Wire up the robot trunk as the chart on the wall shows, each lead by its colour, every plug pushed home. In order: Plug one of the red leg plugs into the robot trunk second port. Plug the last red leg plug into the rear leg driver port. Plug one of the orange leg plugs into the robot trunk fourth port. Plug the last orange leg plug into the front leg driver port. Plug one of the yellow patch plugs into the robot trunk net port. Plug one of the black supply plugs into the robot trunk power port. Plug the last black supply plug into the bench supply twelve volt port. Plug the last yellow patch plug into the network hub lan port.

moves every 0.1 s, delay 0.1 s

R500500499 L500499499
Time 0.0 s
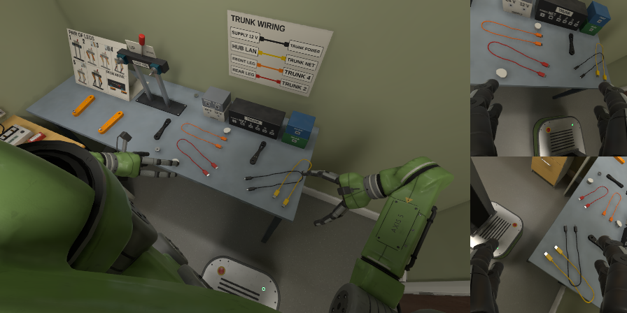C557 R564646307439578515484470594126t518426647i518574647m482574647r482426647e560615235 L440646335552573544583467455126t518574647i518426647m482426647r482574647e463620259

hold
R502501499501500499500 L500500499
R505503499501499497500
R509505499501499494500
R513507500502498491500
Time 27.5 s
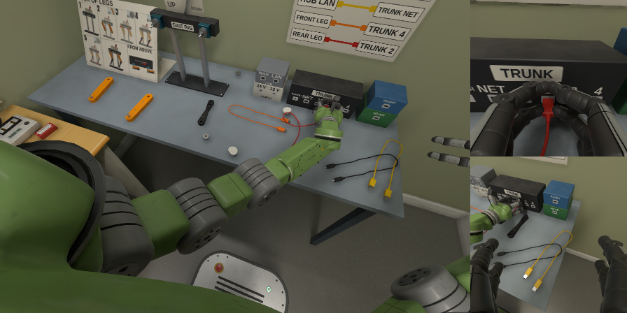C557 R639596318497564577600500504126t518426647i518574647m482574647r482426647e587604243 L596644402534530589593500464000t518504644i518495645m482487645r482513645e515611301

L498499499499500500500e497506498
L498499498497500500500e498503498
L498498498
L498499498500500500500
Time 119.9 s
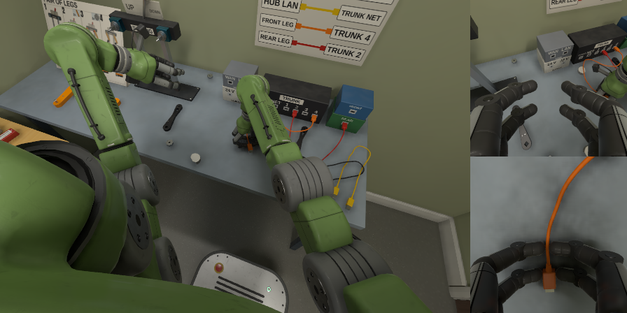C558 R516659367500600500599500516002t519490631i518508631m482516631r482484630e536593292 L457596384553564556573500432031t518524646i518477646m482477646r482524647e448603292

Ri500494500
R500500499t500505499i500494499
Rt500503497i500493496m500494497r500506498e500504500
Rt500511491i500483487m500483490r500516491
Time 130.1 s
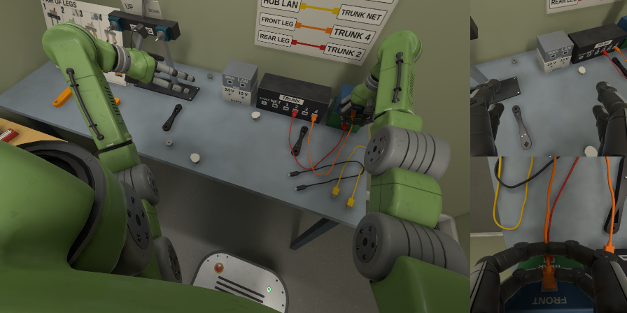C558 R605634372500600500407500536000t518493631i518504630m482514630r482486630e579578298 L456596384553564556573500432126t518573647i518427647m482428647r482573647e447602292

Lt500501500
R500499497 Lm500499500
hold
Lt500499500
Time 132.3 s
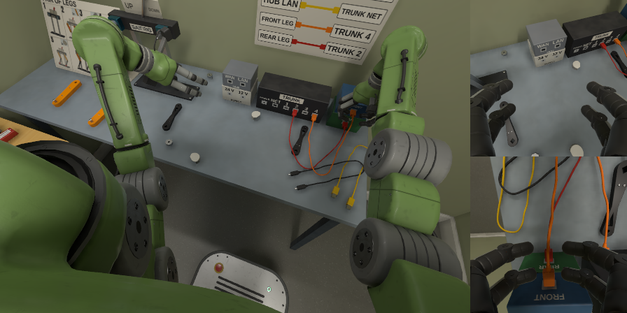C558 R604629369500600500407500537033t518475632i518524630m482524630r482476631e579578297 L469599380545573551575500434095t518557646i518446647m482447647r482554647e453602291

R506487478502511503500i500499500r500501500 L530507490495499504500t500492500i500512495m500512494r500489496
R513494483503516505500 L531507490495499504500t500492501i500513489m500513488r500488490
R517499487503519506500 L533508490495499504500t500491499i500513486m500512487r500487485
R518499489503519506500 L534508490495499504500t500491495i500511489m500511490r500489488
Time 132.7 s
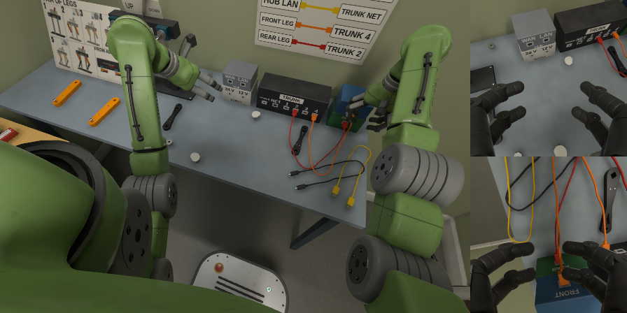C558 R607625361496600505415494552032t518476631i518524631m482524631r482476631e580579289 L481602377539579547577500436068t518548647i518464639m482464638r482538640e459602289

R517499489504519506500 L533509490495498504500t500491491i500510494m500510495r500490493
R517498488504519505500 L534508489495498504500t500491488i500509498m500509498r500490498
R516497487504519505500 L534509488495499504500t500489489i500505500m500505500r500495500
R516497487503518506500 L535509488495499504500t500490493i500504500m500504500r500495500
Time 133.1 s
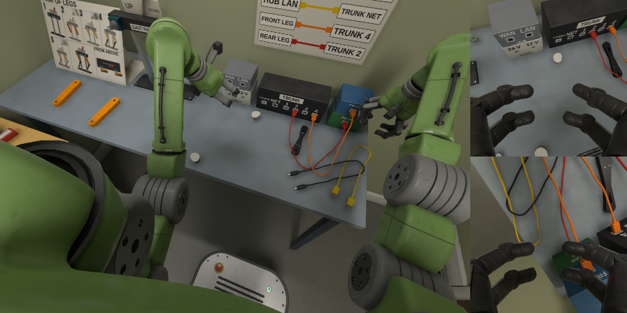C558 R614625357491599512433485572031t518476631i518524631m482524631r482476631e584579283 L495606373533585542578500438043t518535636i518476631m482476631r482525631e464602287

R516497486503518506500 L536509488495499504500t500492496
R515497486503518506500 L537509488494499504500t500492499
R515496486504519507500 L538510488494499504500t500496499i500502499m500502499r500498499
R515495486504519507500 L538510488495498504500t500494497i500508496m500508496r500492496
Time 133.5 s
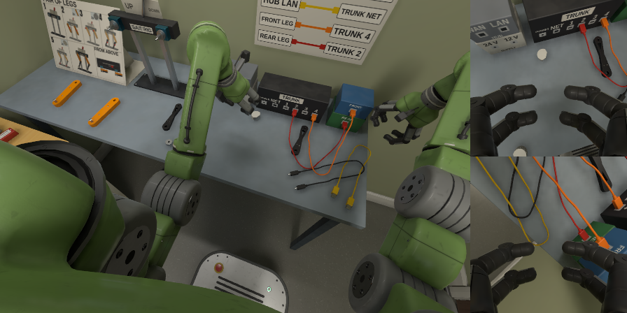C558 R620623352486597520456476586031t518476631i518524631m482524631r482476631e587580277 L510611368527590535579500439030t518524631i518478631m482479631r482522631e471601288

R514495485503518507500 L539510487495498504500t500501500i500501500m500501500r500499500
R513495484503518507500 L539510486495499503500t500497499i500505498m500505498r500495498
R513494484503518507500 L539510485495499503500t500500502i500496502m500496502r500504502
R513494483503518507500 L539512482495499503500
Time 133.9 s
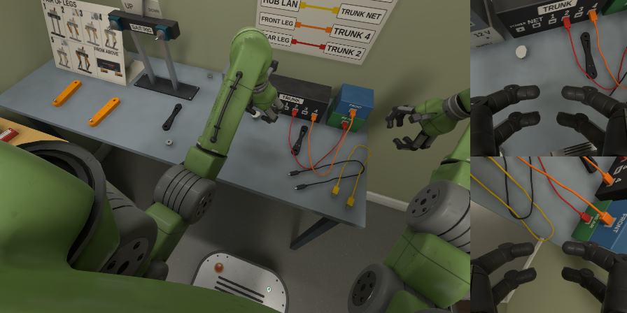C558 R627621346483594530486467594031t518476631i518524631m482524631r482476631e589580269 L528616362520594528581500441022t518521630i518483629m482483629r482517629e480597289

R512493483503518508500 L539513479495499503500
R512493482503517508500 L537513476495498503500
R511492482503517508500 L535513472495498503500
R511492482503518508500 L534514470494499503500
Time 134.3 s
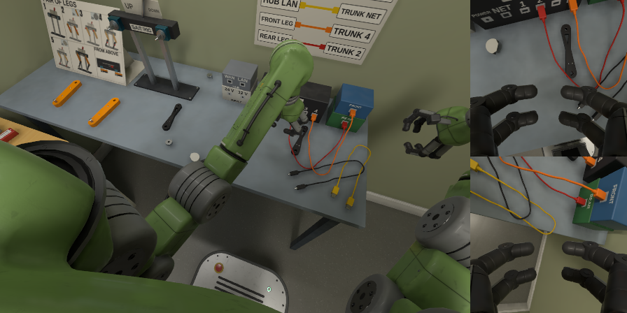C558 R631619340482591538510463593031t518476631i518524631m482524631r482476631e590580264 L542621354515596522582500443026t518521631i518479630m482479630r482521630e485595289

R510491482503518509500 L535515468494499503500
R509491481503517509500 L535515468494499503500
R508491481503517509500 L535515467495499503500
R508490480503517509500e499498491 L536516467495499503500e525501498
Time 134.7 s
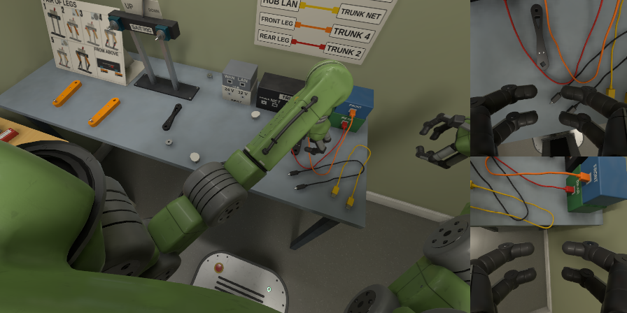C558 R636615332481586548541463583031t518476631i518524631m482524631r482476631e590580255 L559629339509599514583500445026t518521631i518479630m482479630r482521630e495592286

R507489480503517510500 L537516466494498503500
R506490479504517510500 L537516466494498503500
R505490478504517510500 L536515467494498503500
R505488478503516510500 L534514468495499503500
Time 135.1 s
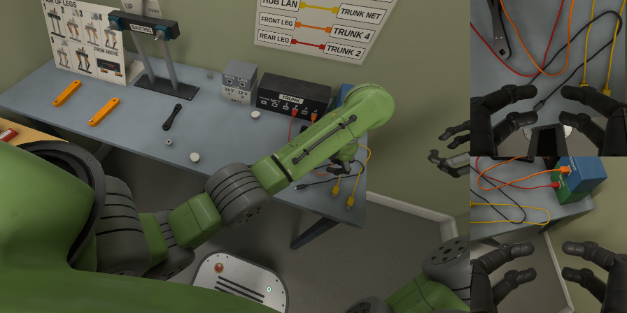C558 R639612325482581556562466570031t518476631i518524631m482524631r482476631e589584250 L572635327503600507585501447026t518521631i518479630m482479630r482521630e503591285

R504488478503516510500 L530513472495499502500
R504489478503516511500 L525511476496499501500
R503488478503516511500 L519508482
R501487478504515511500 L513505487
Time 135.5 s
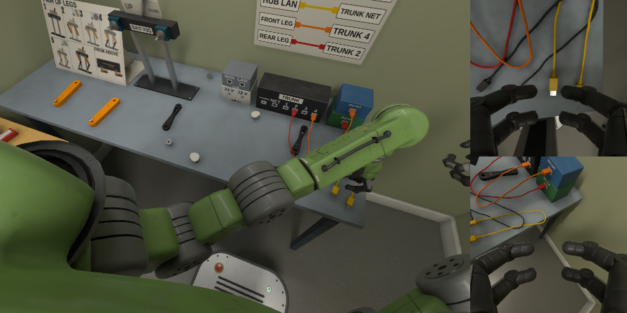C558 R642607317485576563582474552031t518476631i518524631m482524631r482476631e589590245 L584640316499600500585501448026t518521631i518479630m482479630r482521630e514588284

R500486478504515512500 L506502493
R500486477504515512500
R499486478504514512500
R498488479503513511500
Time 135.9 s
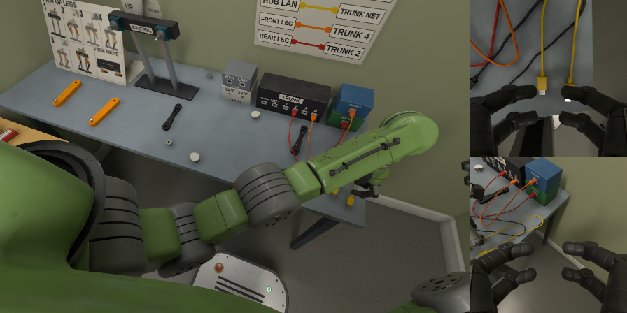C557 R642601308488570570594486531031t518476631i518524631m482524631r482476631e587594240 L587641314500600500585500448026t518521631i518479630m482479630r482521630e516587284

R498489482503512510500
R498490485503510508500
R497492489502507506500
R497494492501504504500
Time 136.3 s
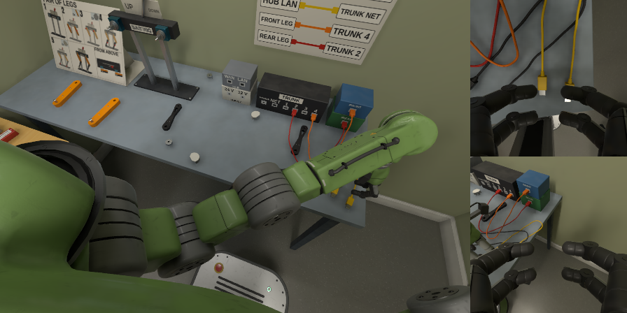C557 R642597301491565575599497515031t518476631i518524631m482524631r482476631e586597236 L587641314500600500585500448026t518521631i518479630m482479630r482521630e516587284

R498497495501502503500
hold
R499499500500500500500
hold
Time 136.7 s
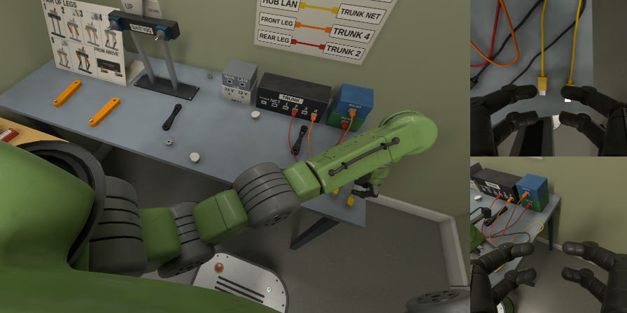C557 R642596299491564576599501512031t518476631i518524631m482524631r482476631e585598234 L587641314500600500585500448026t518521631i518479630m482479630r482521630e516587284

hold
R498499499
hold
L498500500
L497500500
hold
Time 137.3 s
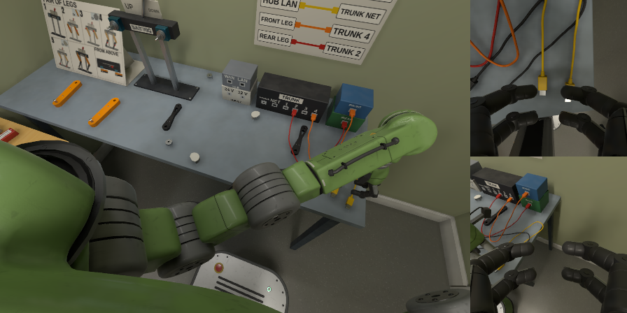C557 R642596300491564576599500512031t518476631i518524631m482524631r482476631e585598235 L587641314500600500585500448026t518521631i518479630m482479630r482521630e516588284

hold
hold
R499497499 L499497499
R499492500e503495501 L499492499e501492500
R499484500e503487501 L499484499e501485501
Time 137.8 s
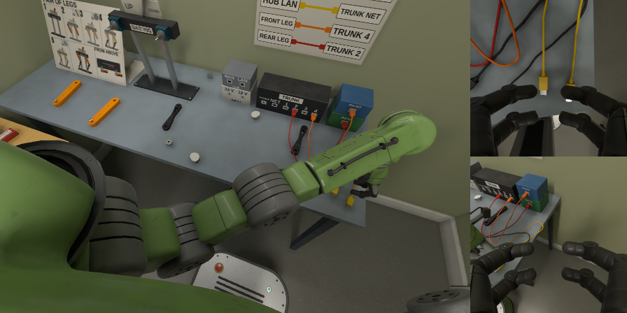C557 R642595299491564576599500512031t518476631i518524631m482524631r482476631e585598235 L587641314500600500585500448026t518521631i518479630m482479630r482521630e516588284

R498476499e502480501 L499476500e501478501
R498473499e502476501 L498474500e501476501
R498474499e501476500 L498474500e501476501
R499476499e501477500 L499476499e501477500
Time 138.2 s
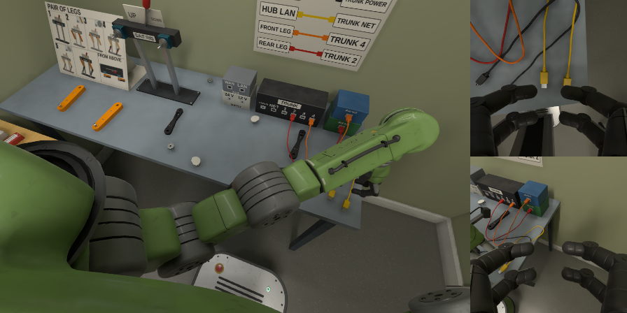C557 R642594300491564576599500512031t518476631i518524631m482524631r482476631e586599235 L587640314500600500585500448026t518521631i518479630m482479630r482521630e516588284

R499478499e501478500 L499478499e501478500
R499478499e501478500 L499478499e501478500
R498478500e501478500 L498478499e501478501
R498477500e501478501 L499477500e501477501
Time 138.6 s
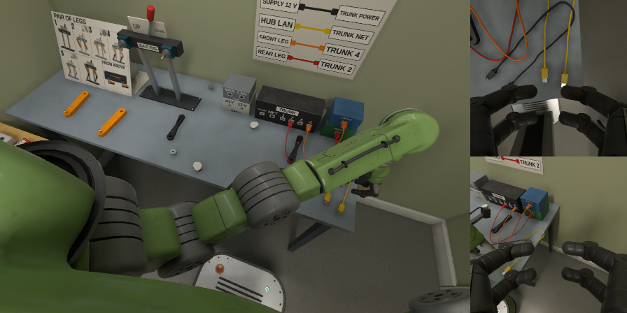C557 R642594299491564576599500512031t518476631i518524631m482524631r482476631e586598235 L587640314500600500585500448026t518521631i518479630m482479630r482521630e516588284

R498479499e501479500 L498480500e501479501
R499485499e500483500 L499485500e501483500
R499492499e500491500 L499492499e500491500
Re500497500 L499497499e500497500
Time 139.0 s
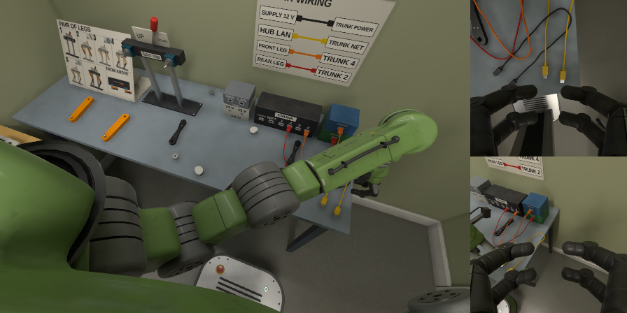C557 R642595300491564576599500512031t518476631i518524631m482524631r482476631e586598235 L587641314500600500585500448026t518521631i518479630m482479630r482521630e516587284

hold
hold
hold
B500499500
R498499499 B503493500
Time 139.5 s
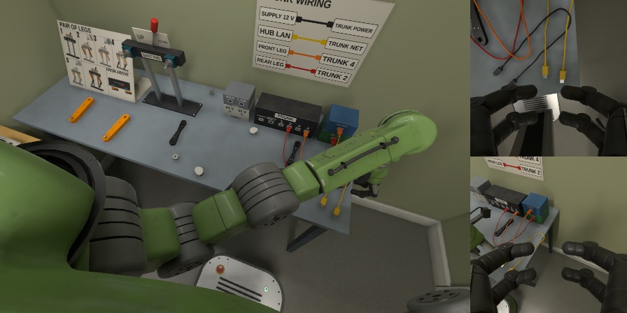C557 R642595300491564576599500512031t518476631i518524631m482524631r482476631e585598235 L587641314500600500585500448026t518521631i518479630m482479630r482521630e516587284

B507481500
B512467500
B515457500
B517452500
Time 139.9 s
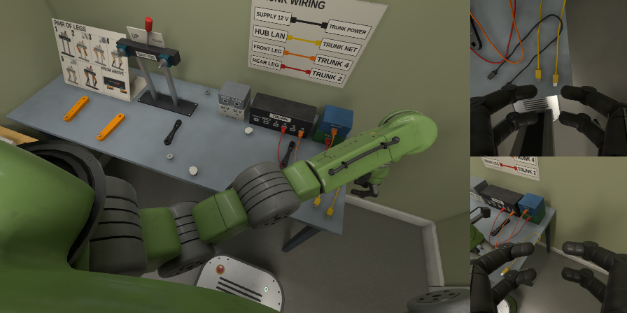C557 R643595300491564576599500512031t518476631i518524631m482524631r482476631e586598235 L588640314501600500585499448026t518521631i518479630m482479630r482521630e516587284

B517453500
B515460500
B510472500
B505485500
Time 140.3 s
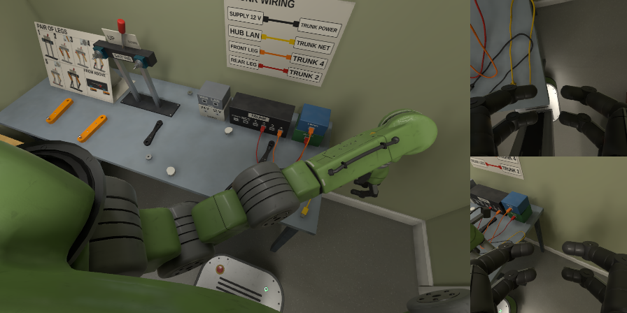C557 R641596300490564576599501512031t518476631i518524631m482524631r482476631e581598235 L585641314499600500585501448026t518521631i518479630m482479630r482521630e511587284

hold
hold
hold
hold
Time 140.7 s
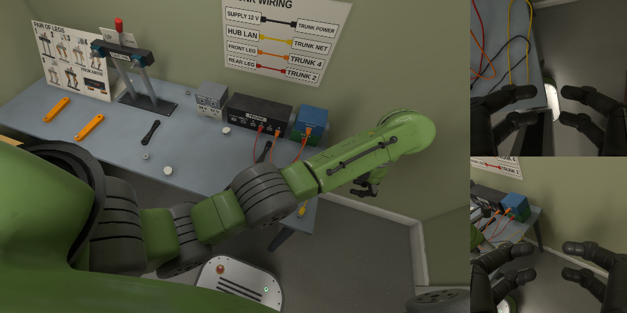C557 R641595300491564576599500512031t518476631i518524631m482524631r482476631e586598235 L586640314500600500585500448026t518521631i518479630m482479630r482521630e516587284

hold
hold
hold
hold
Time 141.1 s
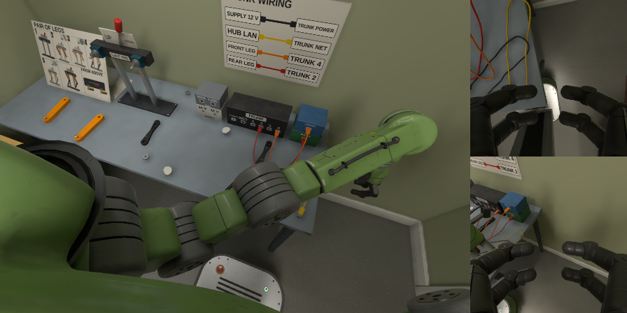C557 R642596299491564576599501512031t518476631i518524631m482524631r482476631e585598235 L586641314500600500585500448026t518521631i518479630m482479630r482521630e515587284

hold
hold
L493506502
L487513504
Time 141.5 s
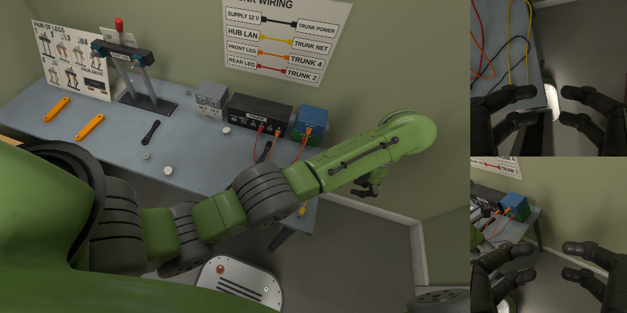C557 R642595300491564576599500512031t518476631i518524631m482524631r482476631e586598235 L587641314500600500585500448026t518521631i518479630m482479630r482521630e516587284

L479520507
Re501500500 L473523509e481523500
L468529511e478526500
L466532511e476526499
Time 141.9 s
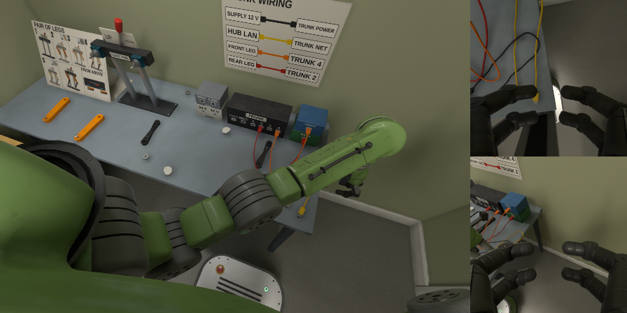C557 R642595300491564576599500512031t518476631i518524631m482524631r482476631e585598235 L578649317500600500585500448026t518521631i518479630m482479630r482521630e509594283

Re502501501 L467532511e476524499
L469530510
L473526509
L477522508
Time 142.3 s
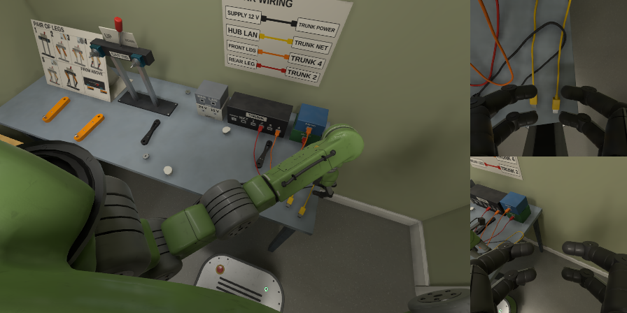C557 R642595300491564576599500512031t518476631i518524631m482524631r482476631e586597235 L565662322500600500585500448026t518521631i518479630m482479630r482521630e500603283

L483515506
L487511504
L493506502
hold
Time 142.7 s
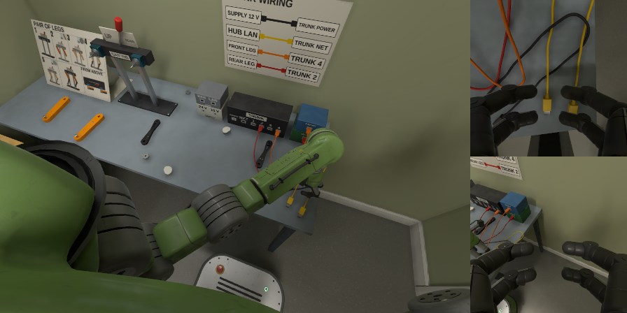C557 R642595299491564576599500512031t518476631i518524631m482524631r482476631e586598235 L559668324500600500585500448026t518521631i518479630m482479630r482521630e494608282

hold
L499499499
L498500499
L497508497
L496518495
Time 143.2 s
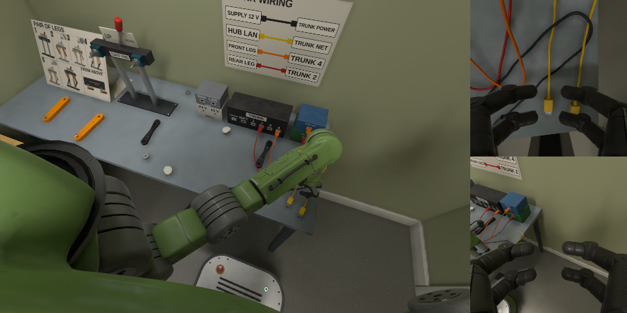C557 R642595300491564576599500512031t518476631i518524631m482524631r482476631e586598235 L559669324500600500585500448026t518521631i518479630m482479630r482521630e494608282

L496526494
L497528495
L498525496
L498518498
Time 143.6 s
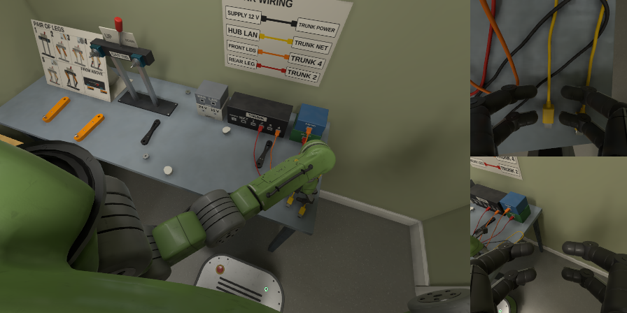C557 R642595300491564576599500512031t518476631i518524631m482524631r482476631e586598235 L558680322500600500585500448026t518521631i518479630m482479630r482521630e493612281

L499509499
hold
hold
L499501500t500495500i500502501m500502500r500497500
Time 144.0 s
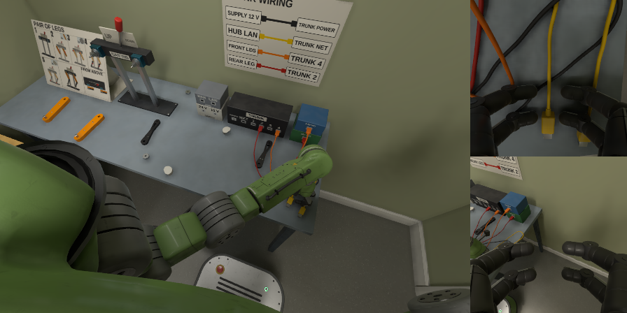C557 R642595300491564576599500512031t518476631i518524631m482524631r482476631e586598235 L558683322500600500585500448026t518521631i518479630m482479630r482521630e493614281

L499502500t500493500i500504501m500505500r500495500
hold
Li500504501m500505500r500495500
Lt500498500i500504501m500505500r500495500
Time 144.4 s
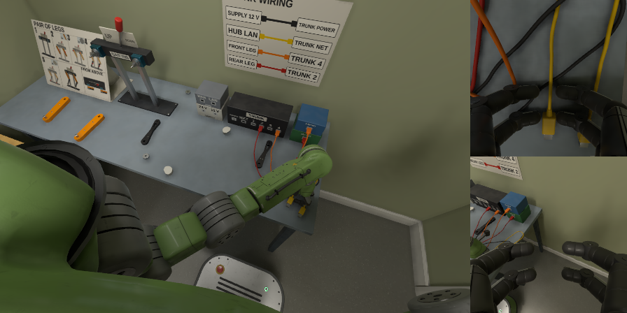C557 R642595300491564576599500512031t518476631i518524631m482524631r482476631e586598235 L558683323500600501585500448017t518515631i518482630m482483630r482517630e493614281

Lt500498500i500504501m500505500r500495500
Lt500497500i500504501m500499500r500501500
Lt500497500i500504501m500499500
Lt500496500i500504501
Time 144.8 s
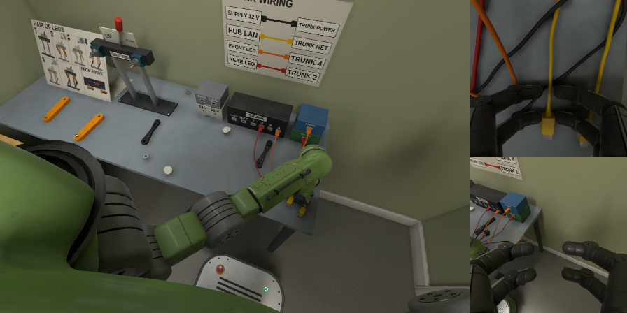C557 R642595300491564576599500512031t518476631i518524631m482524631r482476631e586598235 L558683323500600501585500448010t518512631i518486630m482485631r482516631e493614281

Lt500496500i500504501
Lt500496500i500504501
Lt500496500i500504501r500499500
Li500501501
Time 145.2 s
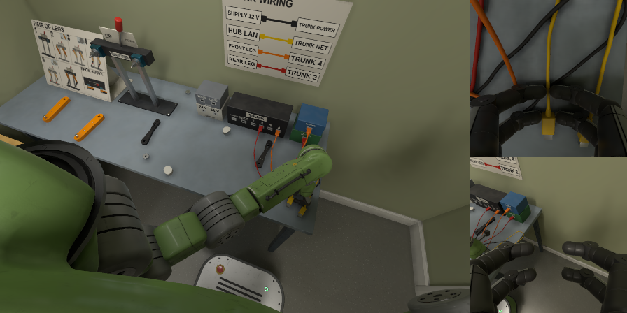C557 R642595300491564576599500512031t518476631i518524631m482524631r482476631e586598235 L558683323500600501585500448002t518508631i518490630m482484631r482516631e493614281

Lt500496499i500499501
Lt500495499
hold
L498502499499500500500t500495495i500509496m500510495r500490495
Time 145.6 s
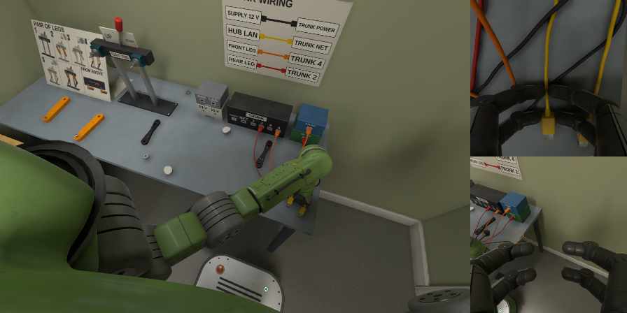C557 R642595300491564576599500512031t518476631i518524631m482524631r482476631e586598235 L558683323500600501585500448001t518505632i518488630m482484631r482516631e493614281

Lt500489490i500519488m500520488r500480488
Lt500483484i500527480m500528480r500473480
Lt500483486i500525482m500526481r500474481
Lr500474482
